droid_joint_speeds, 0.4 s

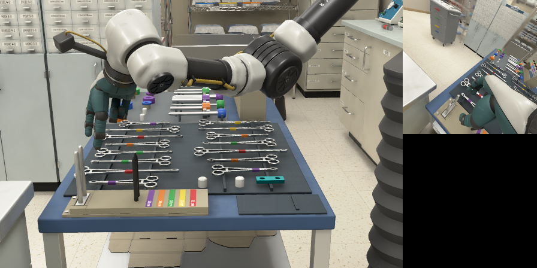R joints 34 30 67 -15 -109 114, 443 -585 138, 18 -16 -97, -68 -73 0, 54, tips 15 14 125, 24 84 126, 6 83 125, -10 41 66, -21 39 60. Torso joints 425. Base. Camera 1115 32 426, -82 -48 -31, -50 86 -1

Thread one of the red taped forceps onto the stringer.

[-0.12, 0.32, 0.12, 0.84, -0.02, -1.19, 0.73, 0.000, 0.017, 0.000, 0.000, -0.028, 0.000, 0.000, -0.027, 0.000, 0.000, 0.000, 0.000, 0.000, 0.000, 0.000, 0.000, 0.000, 0.000, 0.000]
